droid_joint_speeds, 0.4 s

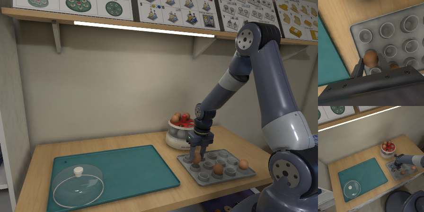R joints 13 39 102 -1 34 3, 460 -92 65, 7 -2 -100, -26 -97 0, 42. Torso joints 572. Base. Camera -58 563 540, 75 -60 -29, -61 -79 7

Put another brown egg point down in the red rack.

[0.16, -0.08, -0.55, 0.02, 0.63, -0.15, 0.67, 0.000, 0.000, 0.000, 0.000]
